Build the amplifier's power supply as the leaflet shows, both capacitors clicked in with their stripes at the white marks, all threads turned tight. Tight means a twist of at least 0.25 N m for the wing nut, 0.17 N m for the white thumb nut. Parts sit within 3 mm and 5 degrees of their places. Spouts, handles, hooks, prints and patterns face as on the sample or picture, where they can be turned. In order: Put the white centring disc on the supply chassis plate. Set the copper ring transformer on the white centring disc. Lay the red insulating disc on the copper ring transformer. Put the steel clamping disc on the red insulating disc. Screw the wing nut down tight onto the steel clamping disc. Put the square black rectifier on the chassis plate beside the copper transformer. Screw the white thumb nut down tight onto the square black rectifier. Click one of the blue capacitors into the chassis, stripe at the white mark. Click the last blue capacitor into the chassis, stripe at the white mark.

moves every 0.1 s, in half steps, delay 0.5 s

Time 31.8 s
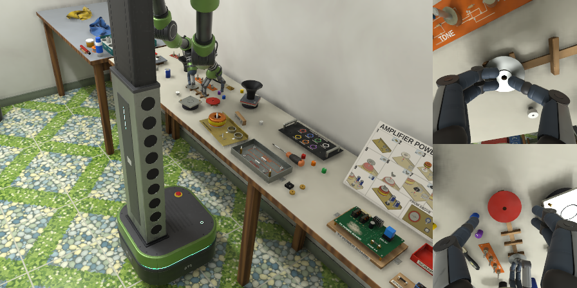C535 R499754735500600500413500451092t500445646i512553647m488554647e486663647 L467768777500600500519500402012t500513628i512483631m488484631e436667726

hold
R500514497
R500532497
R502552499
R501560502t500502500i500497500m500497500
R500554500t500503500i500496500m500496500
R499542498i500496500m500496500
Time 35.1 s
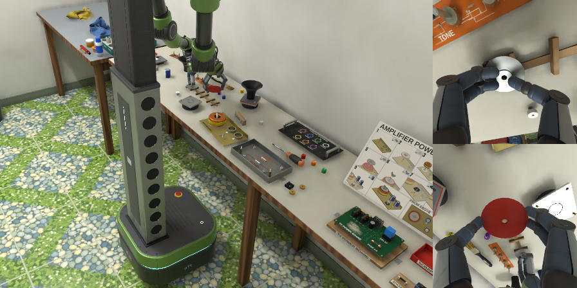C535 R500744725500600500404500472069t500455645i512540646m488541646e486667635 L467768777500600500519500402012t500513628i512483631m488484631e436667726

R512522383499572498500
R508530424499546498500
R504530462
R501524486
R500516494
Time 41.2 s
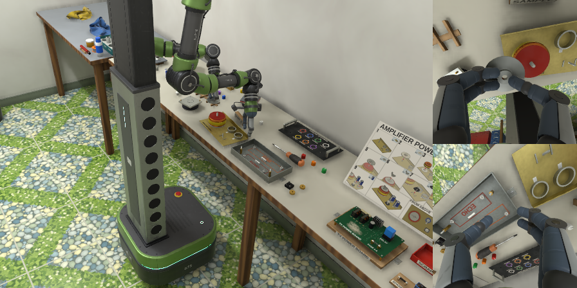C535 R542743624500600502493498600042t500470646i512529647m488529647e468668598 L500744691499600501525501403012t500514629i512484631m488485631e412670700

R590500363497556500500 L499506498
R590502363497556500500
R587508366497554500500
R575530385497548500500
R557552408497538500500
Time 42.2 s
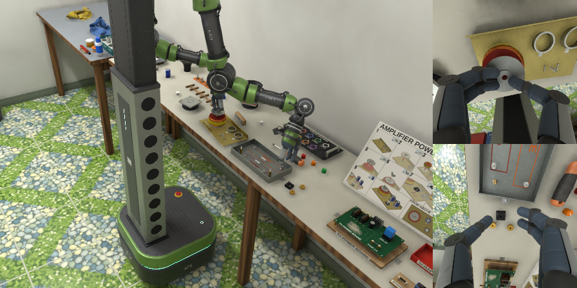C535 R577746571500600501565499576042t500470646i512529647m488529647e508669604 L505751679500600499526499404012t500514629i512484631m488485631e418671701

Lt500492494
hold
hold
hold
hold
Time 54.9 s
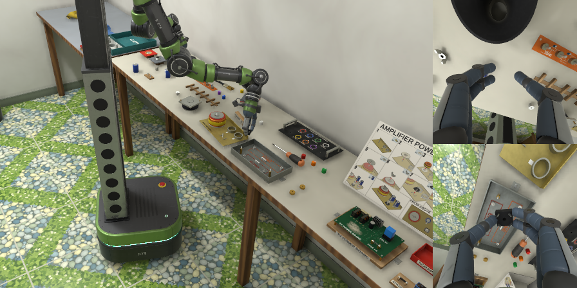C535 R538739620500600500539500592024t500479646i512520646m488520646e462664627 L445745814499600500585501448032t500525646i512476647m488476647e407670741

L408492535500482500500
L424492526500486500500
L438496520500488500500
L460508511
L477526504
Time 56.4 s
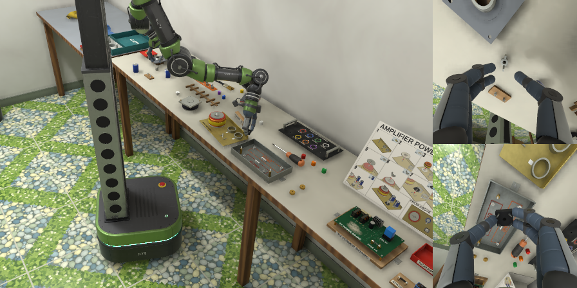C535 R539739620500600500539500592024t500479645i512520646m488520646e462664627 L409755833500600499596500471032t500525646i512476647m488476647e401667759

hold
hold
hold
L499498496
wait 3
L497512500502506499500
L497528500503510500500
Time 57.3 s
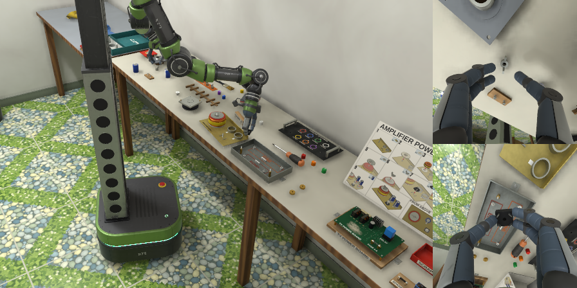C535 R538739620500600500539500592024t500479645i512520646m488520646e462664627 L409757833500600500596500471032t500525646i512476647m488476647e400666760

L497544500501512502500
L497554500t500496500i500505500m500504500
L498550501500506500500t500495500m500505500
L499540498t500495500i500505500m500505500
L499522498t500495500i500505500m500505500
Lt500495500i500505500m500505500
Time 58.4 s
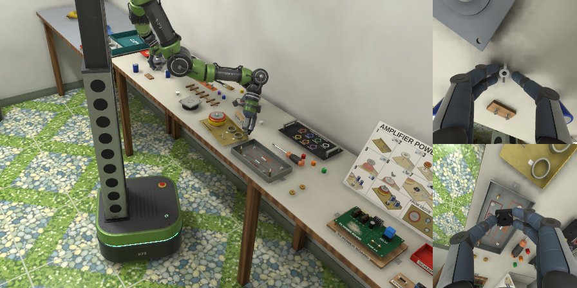C535 R538739620500600500539500592024t500479645i512520646m488520646e462664627 L409768834500600500594500465021t500520646i512482647m488482647e400663769

Lt500500499i500500499m500506499
Lt500498499i500502499m500501499
Lt500492498i500506499m500503499
Lt500488496i500510497m500505498
Lt500486494i500512495m500509496
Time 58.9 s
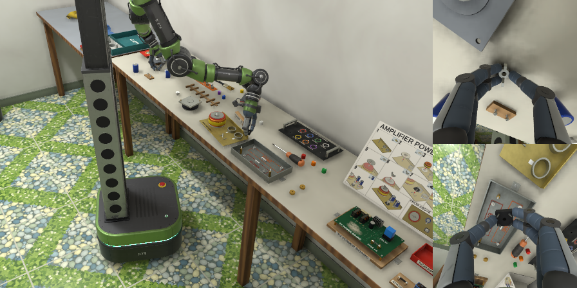C535 R538739620500600500539500592024t500479646i512520646m488520646e462664627 L409768834500600500594500465011t500515646i512486647m488489647e400663769

L497492497t500488495
L497474497i500512495
L499442498
L499404498
L510380484
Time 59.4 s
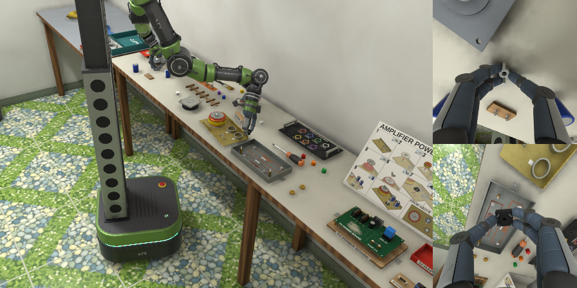C535 R538739620500600500539500592024t500479646i512520646m488520646e462664627 L409768834500600500594500465007t500513645i512487647m488491647e400663769

L528372459500504500500
L555394429500508500500
L578432400500510500500
L595468380500512500500
L603490368499514498500
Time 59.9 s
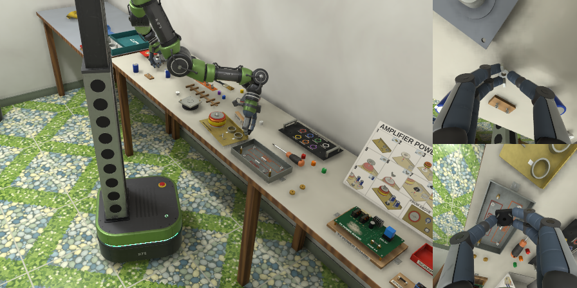C535 R538739620500600500539500592024t500479646i512520646m488520646e462664627 L409761834500600500594500465006t500512644i512487647m488492646e400665763

L606500366499514498500
L604502367499516498500
L603504368499514498500
L603504368499514498500
L601504367499514498500
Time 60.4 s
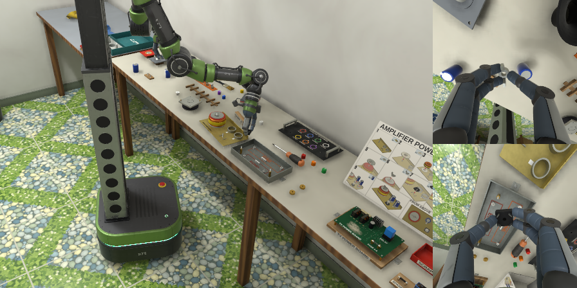C535 R538739620500600500539500592024t500479646i512520646m488520646e462664627 L419743821499600501592501461006t500512644i512487647m488492646e404670742

L600504365500514497500
L599504364500516497500
L596504361500516497500
L592504359499514498500
L588504357499514498500
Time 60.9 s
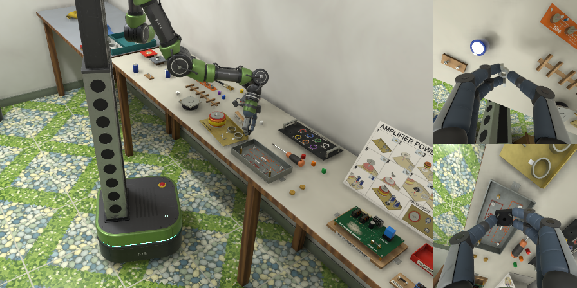C535 R539739620500600500539500592024t500479646i512520646m488520646e462664627 L441743795499600500588501452006t500512644i512487647m488492646e401670722

L585502354499514498500
Rt500514495i500491497m500491497 L582502354497516497500
L580502351497516497500i500513495
L576502349497514497500
L573502346499514498500
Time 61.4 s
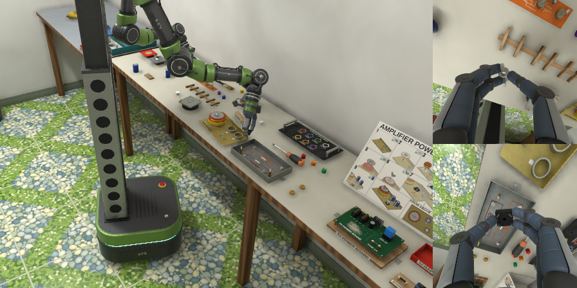C535 R538739620500600500539500592024t500479645i512520646m488520646e462664627 L461744768499600501582502443006t500512644i512487647m488492646e390669716

L570500343499514498500
L568500343499516498500
L568500343497516497500
L568500343497514497500
L568498343497514500500
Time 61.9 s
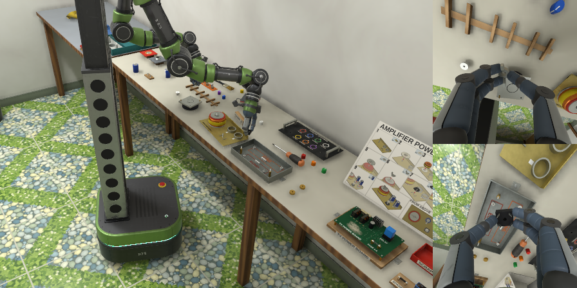C535 R538739620500600500539500592024t500479645i512520646m488520646e462664627 L477745739499600501576502435006t500512644i512487647m488492646e384669725

L567498346497514500500
L564498351497514500500
L551504379499512498500
L534514417
L517520456
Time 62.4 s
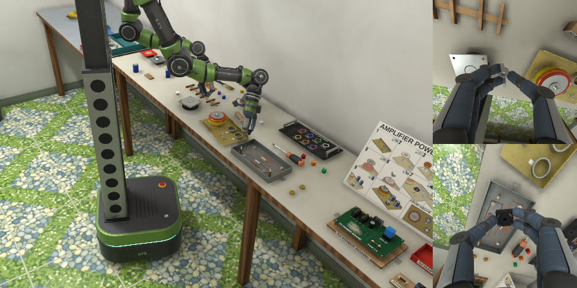C535 R539739620500600500539500592024t500479645i512520646m488520646e462664627 L491745709500600501569501428006t500512644i512487647m488492646e395671732

L507518481
L502510493
L499506498
hold
hold
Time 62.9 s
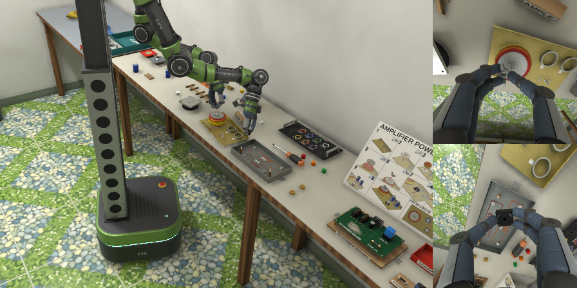C535 R539740620500600500539500592024t500479645i512520646m488520646e462664627 L503746682500600501562501422006t500512644i512487647m488492646e414670727

hold
hold
hold
hold
hold
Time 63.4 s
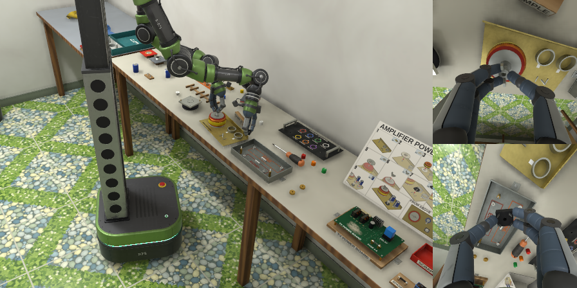C535 R538739620500600500539500592024t500479645i512520646m488520646e462664627 L504749679500600501562501422006t500512644i512487647m488492646e416670726

Lt500490496i500514494
L498500504
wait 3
L499504498
L500510497503502500500
L502516496
L502518499502504499500
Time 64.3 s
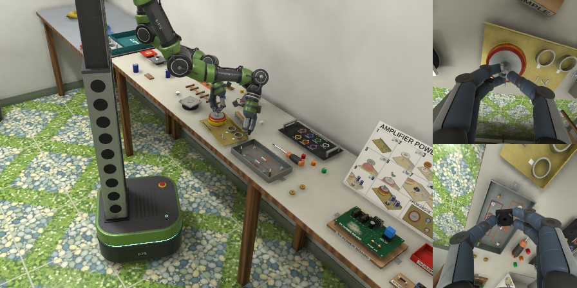C535 R539740620500600500539500592024t500479645i512520646m488520646e462664627 L504749680500600501562501422006t500513645i512487646m488492646e416670726

L500514500500516500500
L497510503500534500500
L497504503500566500500
L495504504500594500500
L497504503500614500500t500489496i500512495m500505498
L497502503499618498500
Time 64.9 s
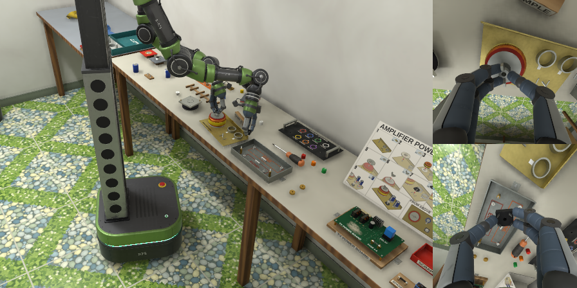C535 R538739620500600500539500592024t500479645i512520646m488520646e462664627 L505751679500600502561501421005t500513645i512488646m488492646e418670725

L497502503497590500500
hold
hold
hold
hold
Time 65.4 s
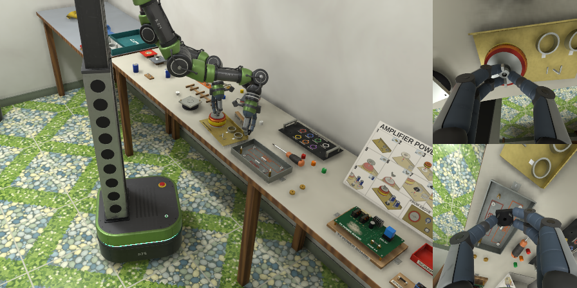C535 R538739620500600500539500592024t500479645i512520646m488520646e462664627 L504752679501600502522502402005t500514645i512489646m488494645e423669724

hold
L497500500t500494498i500506498m500502499
Lt500501500i500501500m500501500
L498498501t500502500i500499500m500499500
L495496504t500503500i500498500m500497500
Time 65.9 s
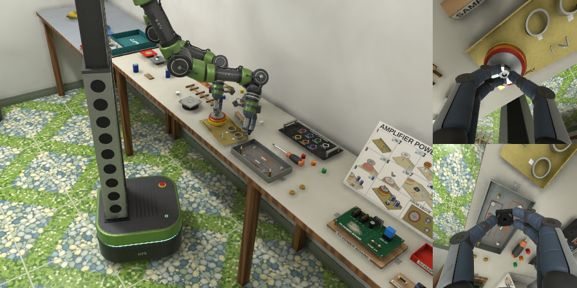C535 R539739620500600500539500592024t500479645i512520646m488520646e462664627 L504752680502600501483501401005t500514645i512489646m488494645e429667723

L485494519498496501500t500503500i500496500m500496500
L471492536497492503500t500508500i500492500m500487501
L469492553498488504500t500517500i500483500m500479501
L476494561500486503500t500517499i500486500
L496496562500486500500t500513499
L513498558500486500500t500507499m500495500
L530500543500486500500t500501499
L542500524500486500500t500497500
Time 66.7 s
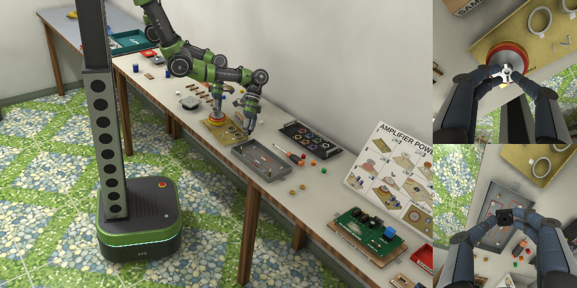C535 R539740620500600500539500592024t500479645i512520646m488520646e462664627 L503751681501600500485500401017t500520645i512484646m488488646e426668724

L545500500500484500500t500494500
L551498479500484497500t500493500
L535500461502484499500t500494500
L516498449502484499500t500496501
L491498447502484499500
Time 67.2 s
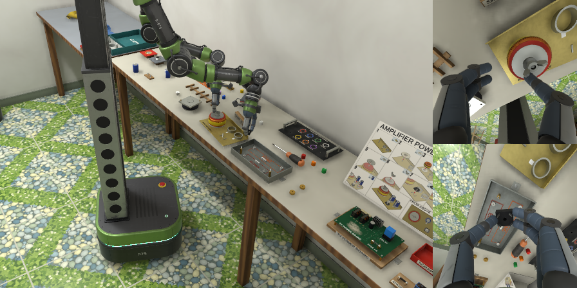C535 R538739620500600500539500592024t500479645i512520646m488520646e462664627 L502751692500600499494499400055t500543645i512470646m488470646e422669727

L469498453500484500500
L453498467500486500500t500503501
L443500483500486500500
L441500506500486500500t500504501
L446502526500486500500
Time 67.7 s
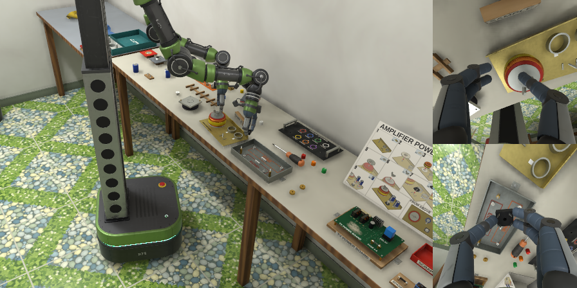C535 R539740620500600500539500592024t500479645i512520646m488520646e462664627 L509751690500600500504500400044t500531644i512470646m488470646e429667725

L460502543500486500500
L479502552500486500500
L502500551500486500500t500497499
L522500544500486500500t500496499
L538500525500486500500t500495499
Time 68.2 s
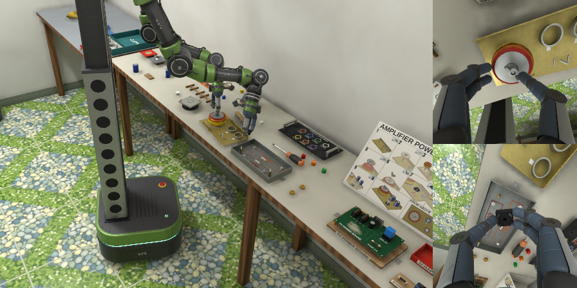C535 R539740620500600500539500592024t500479645i512520646m488520646e461664627 L502751683500600500514500401046t500533646i512470646m488470646e421669726

L546498507500486500500t500495499
L545498485500484500500
L536498468500484500500t500498500
L520498453502484499500
L499500448502486499500t500502501
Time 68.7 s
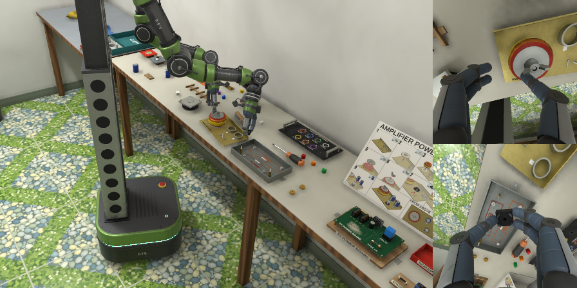C535 R538739620500600500539500592024t500479645i512520646m488520646e462664627 L499751692500600500524500403049t500536646i512470646m488470646e414670728

L478498450500486497500t500504501
L460500460499486498500t500506501
L446500475500486500500t500506501
L439500494498486501500t500505500
L444500517500486500500t500503500
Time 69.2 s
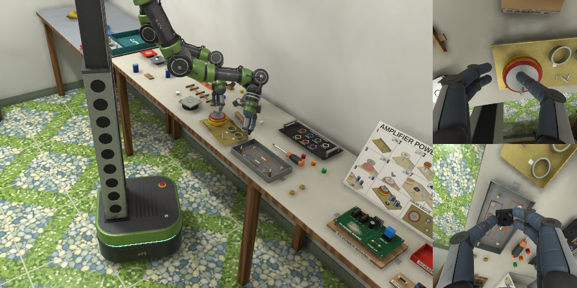C535 R539739620500600500539500592024t500479645i512520646m488520646e462664627 L506751690499600500533500406041t500528645i512470646m488470646e421669727

L454500535500486500500
L473500548500486500500
L492502552500486500500t500496500
L514502546500486500500t500495500
L532500533500486500500t500494499
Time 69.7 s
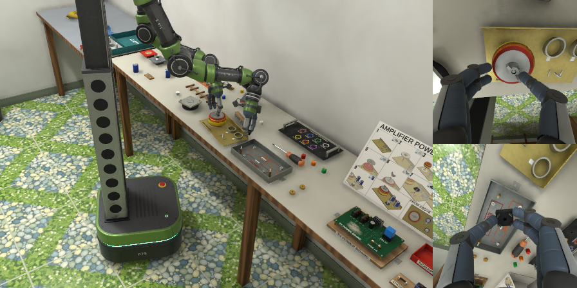C535 R539740620500600500539500592024t500479645i512520646m488520646e462664627 L501751683500600500543500410047t500534646i512470646m488470646e415670727

L543500516500484500500t500494499
L549498495500484500500
L541498475500484500500t500498500
L530498458500486500500
L509500450500486500500t500503501
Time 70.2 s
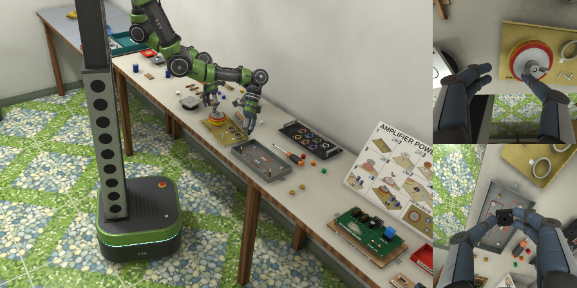C535 R538739620500600500539500592024t500479645i512520646m488520646e462664627 L496751690500600500551500414049t500536646i512470646m488470646e408671730

L488500447500486500500t500505501
L468500454500486500500t500506501
L451498468500486500500t500506501
L441500487500486500500
L441500509500486500500t500502500
